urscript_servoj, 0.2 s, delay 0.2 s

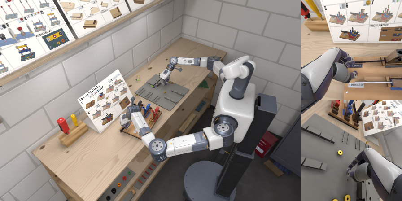R joints 61 62 -68 68 112 -63 -65, 586 -414 47, 0 -1 -100, 51 86 0, 1, tips 15 34 125, 16 55 126, 7 45 65, -10 41 57, -22 41 52. L joints 76 32 -80 77 65 -63 71, 681 113 91, -13 -40 -91, -94 -25 24, 18, tips 15 -31 124, 21 -64 125, 4 -63 125, -12 -64 122, -27 -66 110. Torso joints 728. Base. Camera 172 970 1253, 26 -67 -70, -93 -36 -1
servoj([1.0720, 1.0809, -1.1827, 1.1926, 1.9604, -1.0985, -1.1432]) # right
rq_move(254) # right
set_thumb([0.015, 0.034, 0.125]) # right
set_index([0.016, 0.055, 0.126]) # right
set_middle([0.007, 0.045, 0.065]) # right
set_ring([-0.010, 0.041, 0.057]) # right
set_little([-0.022, 0.041, 0.052]) # right
servoj([1.3219, 0.5541, -1.4038, 1.3443, 1.1293, -1.0934, 1.2459]) # left
rq_move(207) # left
set_thumb([0.015, -0.031, 0.124]) # left
set_index([0.021, -0.064, 0.125]) # left
set_middle([0.004, -0.063, 0.125]) # left
set_ring([-0.012, -0.064, 0.122]) # left
set_little([-0.027, -0.066, 0.110]) # left
set_torso([0.728])
set_base([0.000, 0.000, 0.0000])

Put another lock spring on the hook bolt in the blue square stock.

servoj([1.1004, 1.1046, -1.2014, 1.3491, 1.8627, -1.0113, -0.8846]) # right
rq_move(255) # right
set_thumb([0.016, 0.042, 0.122]) # right
set_index([0.017, 0.048, 0.123]) # right
set_ring([-0.011, 0.041, 0.057]) # right
set_little([-0.021, 0.040, 0.053]) # right
servoj([1.3217, 0.5553, -1.4036, 1.3453, 1.1294, -1.0930, 1.2459]) # left
rq_move(206) # left
set_base([0.000, 0.000, 0.0001])
